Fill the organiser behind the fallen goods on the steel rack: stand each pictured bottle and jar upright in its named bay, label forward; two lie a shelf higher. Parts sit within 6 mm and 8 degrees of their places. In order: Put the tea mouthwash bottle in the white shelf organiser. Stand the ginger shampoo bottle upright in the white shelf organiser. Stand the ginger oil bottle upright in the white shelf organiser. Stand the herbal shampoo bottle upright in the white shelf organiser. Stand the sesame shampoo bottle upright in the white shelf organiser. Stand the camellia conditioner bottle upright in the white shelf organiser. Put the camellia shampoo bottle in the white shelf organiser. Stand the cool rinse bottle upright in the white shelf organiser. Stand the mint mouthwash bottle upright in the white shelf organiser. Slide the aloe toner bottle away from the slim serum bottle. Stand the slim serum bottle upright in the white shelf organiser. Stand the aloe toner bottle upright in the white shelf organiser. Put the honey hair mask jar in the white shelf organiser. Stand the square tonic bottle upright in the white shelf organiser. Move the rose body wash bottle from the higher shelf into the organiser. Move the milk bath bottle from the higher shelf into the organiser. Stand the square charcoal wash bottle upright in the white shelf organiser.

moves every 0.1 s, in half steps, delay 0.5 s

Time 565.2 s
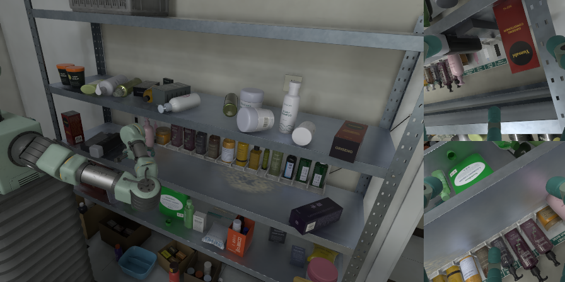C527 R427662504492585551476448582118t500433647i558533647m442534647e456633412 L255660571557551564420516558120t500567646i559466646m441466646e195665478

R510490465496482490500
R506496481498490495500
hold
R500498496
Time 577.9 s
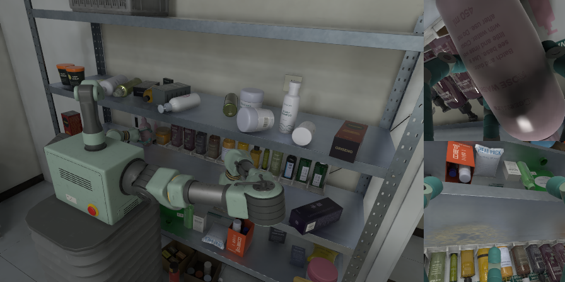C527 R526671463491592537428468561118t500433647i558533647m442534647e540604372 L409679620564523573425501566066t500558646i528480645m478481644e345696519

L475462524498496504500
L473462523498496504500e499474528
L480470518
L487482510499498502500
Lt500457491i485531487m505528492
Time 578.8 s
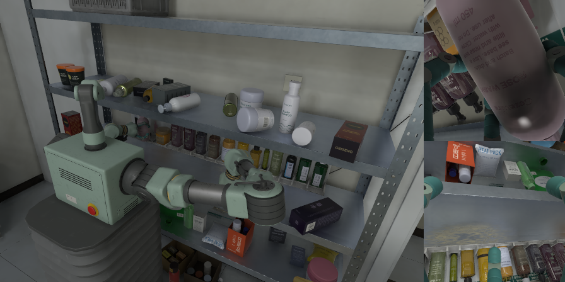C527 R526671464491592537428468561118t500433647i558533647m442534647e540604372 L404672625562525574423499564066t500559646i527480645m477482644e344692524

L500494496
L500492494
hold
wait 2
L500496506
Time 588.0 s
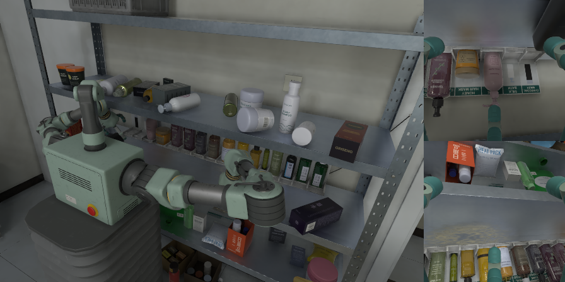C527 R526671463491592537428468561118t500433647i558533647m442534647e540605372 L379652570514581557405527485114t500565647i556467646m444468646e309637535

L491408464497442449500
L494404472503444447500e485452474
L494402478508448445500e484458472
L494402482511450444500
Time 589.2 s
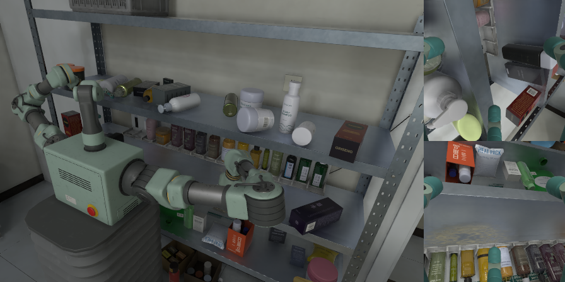C527 R526671463491592537428468561118t500433647i558533647m442534647e540605372 L371606549529569566512566426114t500565647i556467646m444468646e298606523

hold
hold
hold
L499498497500500500500
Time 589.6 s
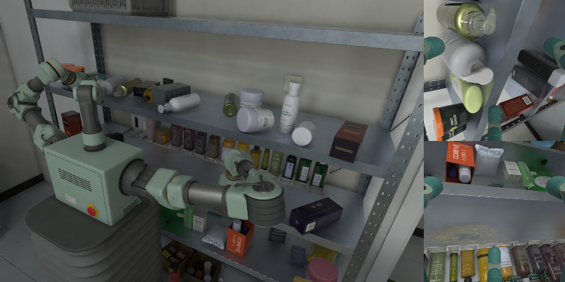C527 R526671463491592537428468561118t500433647i558533647m442534647e540605372 L368590550533550580552561440114t500565647i556467646m444468646e297603520

hold
R499496497 L499496497
R499484497e502488501 L499484497e503486503
R499466497e502470501 L499466497e501470503
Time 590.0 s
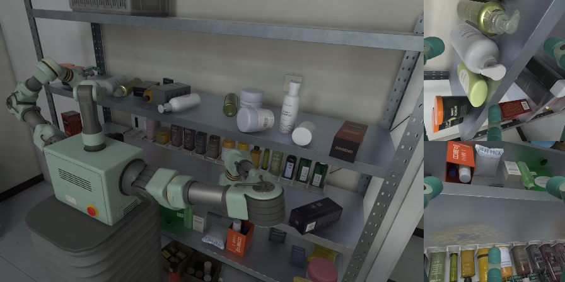C527 R526671463491592537428468561118t500433647i558533647m442534647e540605372 L367585550533544584562557446114t500565647i556467646m444468646e296603519

R499450497e502454501 L499450497e501454503
R499446497e501450503 L497446497e502448501
R499450497e503454503 L497452497e500452500
R499464497e503466503 L497464497e498464499
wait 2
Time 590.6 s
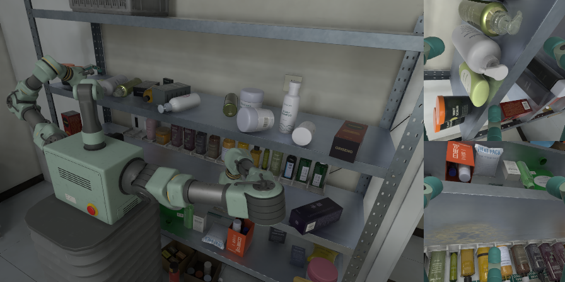C527 R526668463491592537428468561118t500433647i558533647m442534647e540603372 L367582551533544584562557446114t500565647i556467646m444468646e297600520

hold
hold
hold
hold
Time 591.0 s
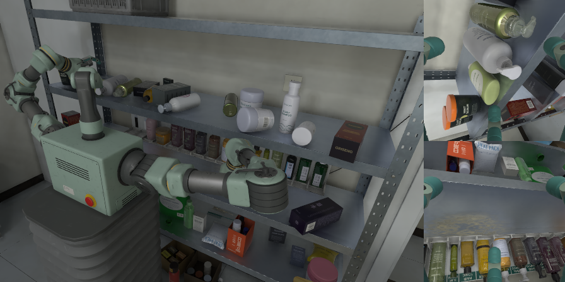C527 R526659463491592537428468561118t500433647i558533647m442534647e540594372 L367574550533544584562557446114t500565647i556467646m444468646e297592520

B500499500
B499494500
B498486500
B497478500
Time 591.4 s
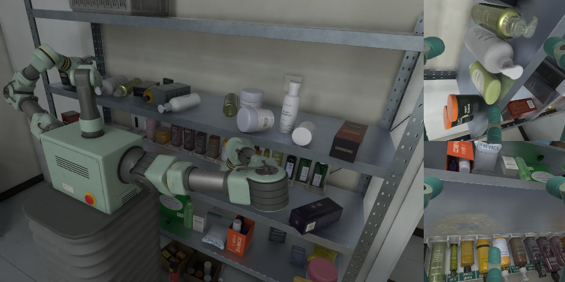C527 R526659463491592537428468561118t500433647i558533647m442534647e541593372 L367573550533544584562557446114t500565647i556467646m444468646e297591519

B496470500
B495463500
L508494492 B495457501
B494451501
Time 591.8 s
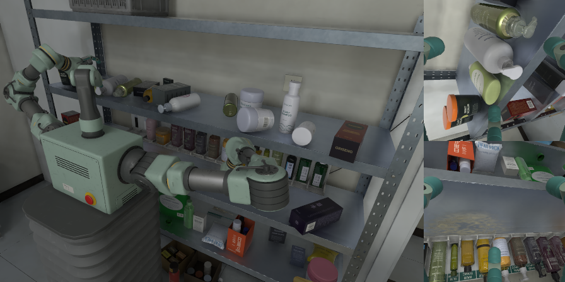C527 R527659462491592537427469561118t500433647i558533647m442534647e543593371 L368574550533544583562557445114t500565647i556467646m444468646e299591518

B493446501
B492442500
B492439500
B492436500
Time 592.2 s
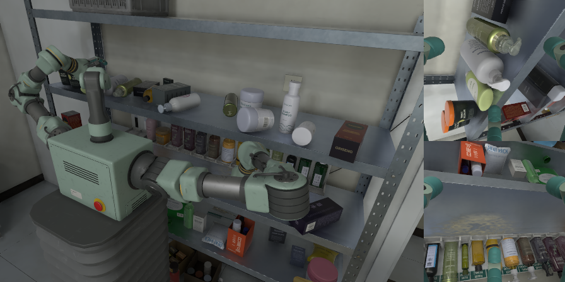C527 R538659455491592537428468561118t500433647i558533647m442534647e551593365 L380573542533544583562557446114t500565647i556467646m444468646e308590512

B492435501
B491435501
B491437501
B492439500
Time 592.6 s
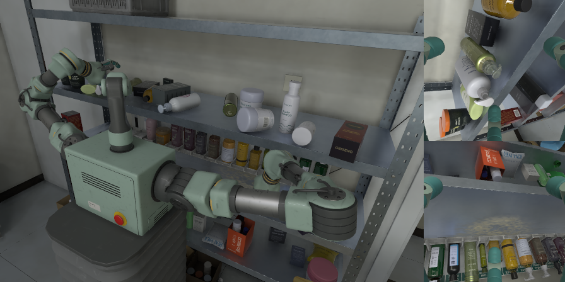C527 R561659439491592537427468561118t500433647i558533647m442534647e576593348 L402573527533544584562557446114t500565647i556467646m444468646e332591495

B493442500
B493445500
B493450501
B494456501
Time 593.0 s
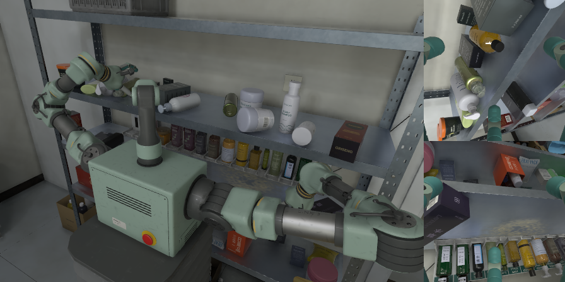C527 R582659425491592537427468561118t500433647i558533647m442534647e594593337 L423573512532544584562557446114t500565647i556467646m444468646e349591483

B495463500
L491500501 B496470500
B497477500
B498485500
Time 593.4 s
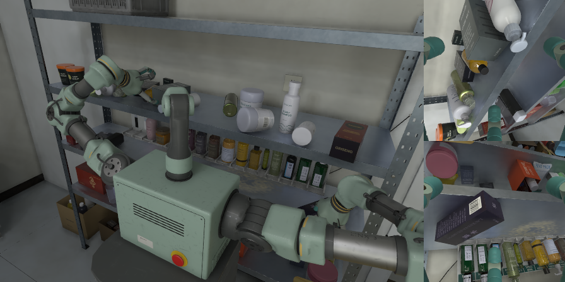C527 R605659410491592537427468561118t500433647i558533647m442534647e620593319 L446573496532544584562557446114t500565647i556467646m444468646e375591465

B500493500
hold
hold
hold
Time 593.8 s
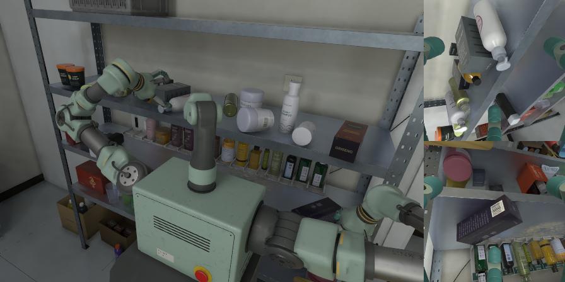C527 R616659402491592538427468561118t500433647i558533647m442534647e629594313 L457573489532544584562557446114t500565647i556467646m444468646e384592458

hold
hold
hold
hold
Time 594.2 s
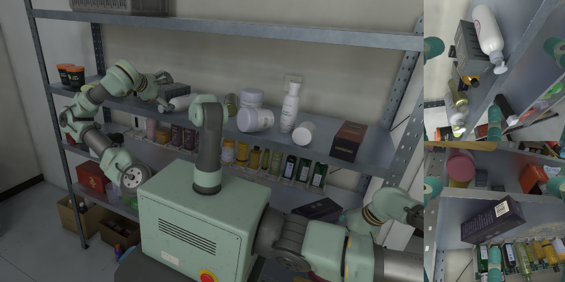C527 R618659402491592537427468561118t500433647i558533647m442534647e633594311 L458573488532544584562557446114t500565647i556467646m444468646e388592456

hold
hold
hold
hold
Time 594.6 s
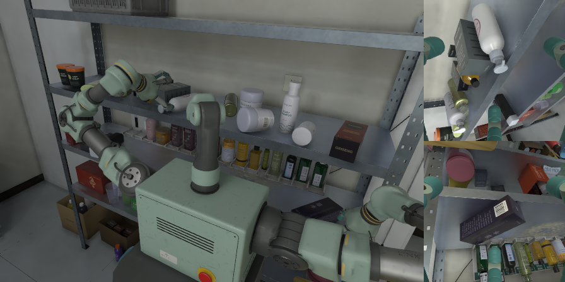C527 R617659402491592537427468561118t500433647i558533647m442534647e633593311 L458573488532544584562557446114t500565647i556467646m444468646e388591456

L501500507499500502500i497502500m503502500
L507502520498498506500t500497500
L516508550494496510500m503502500
L522512576489492517500t500498501i495503501m504502501
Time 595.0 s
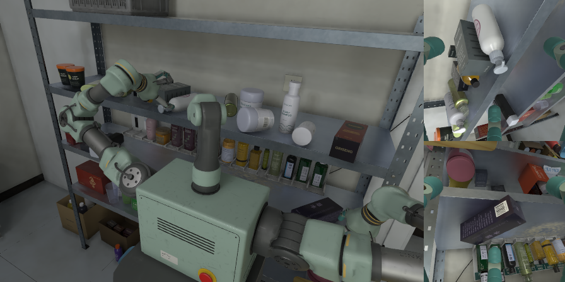C527 R618659402491592537427468561118t500433647i558533647m442534647e633593311 L458573488532544584562557446114t500565647i556467646m444468646e388591456

L529518597485490520500t500491501i485509501m515508501
L533520607484488524500t500499500i497502500m503502500
L536522610483486525500i504498499m497498499e566472549
L535524612481484529500
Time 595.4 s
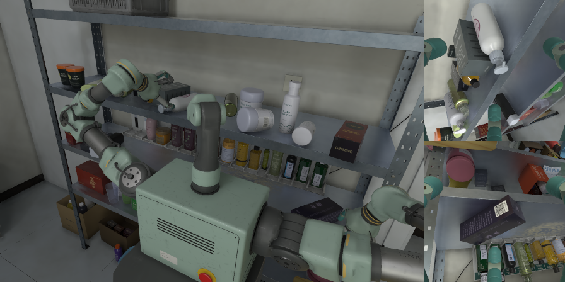C527 R617659401491592537427468561118t500433647i558533647m442534647e633593311 L459574490531546583561558446109t500563647i554469646m446469646e389591457

L536524610481480531500i505497500m495497500e585458546
L540524608480476533500e599448543
L537524602477472534500e609436535
L534520590475470533500e615434526
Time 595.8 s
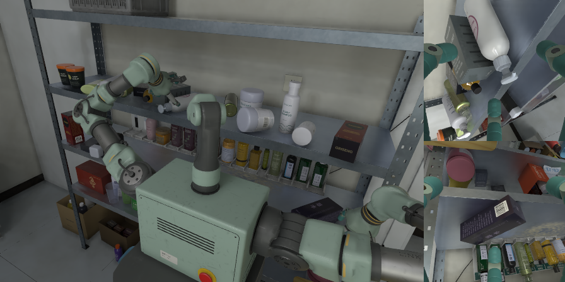C527 R618659402491592537427468561118t500433647i558533647m442534647e633593311 L464578508519557580557560444094t500559647i546474647m454473647e397588465

L524514566480474526500e598450519
L515506541489482517500e573470513
L504502517
L497498503499496502500
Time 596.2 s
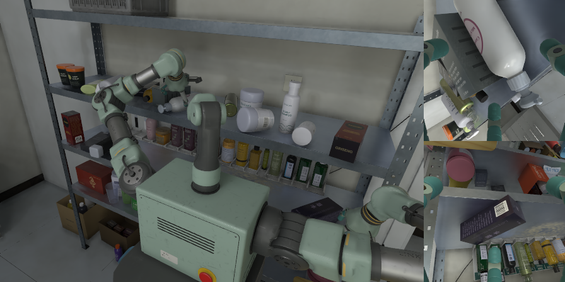C527 R617659402491592537427468561118t500433647i558533647m442534647e633593311 L471583528497569572552563442106t500561647i553470647m447469647e412581473

hold
hold
hold
hold
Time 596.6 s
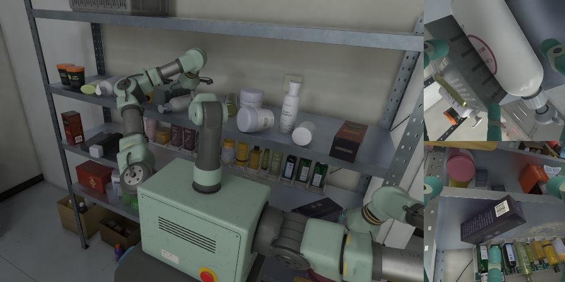C527 R618659402491592537427468561118t500433647i558533647m442534647e633593311 L475587540476575562551564442106t500561647i553470647m447469647e429571477

hold
L501500498
hold
hold
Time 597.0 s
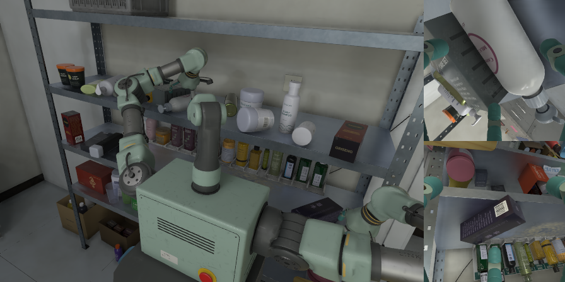C527 R617659401491592537427468561118t500433647i558533647m442534647e633593310 L474586540475575561551564443106t500561647i553470647m447469647e431571477

hold
L497502503497496501500
L497508512492490503500
L496518524481480505500e556482506
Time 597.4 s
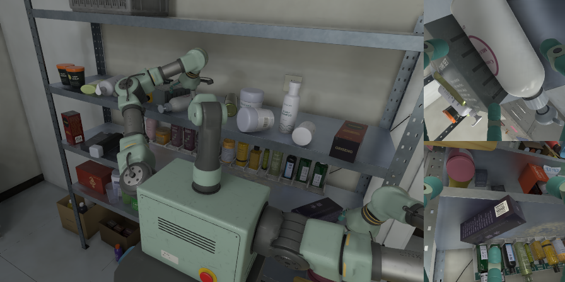C527 R618659402491592537427468561118t500433647i558533647m442534647e633593311 L475587540475575561551564443106t500561647i553470647m447469647e431571477

L494526536472472506500e580482510
L491530537469470502500
L489532532474476500500
L487528521484484498500
L487518510492492499500
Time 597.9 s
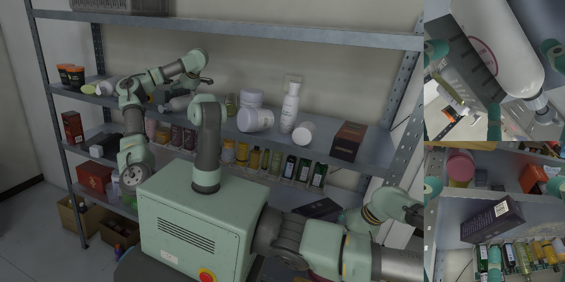C527 R617659402491592537427468561118t500433647i558533647m442534647e633593311 L475588542472576558553563443106t500561647i553470647m447469647e435570478

L488508502
hold
hold
hold
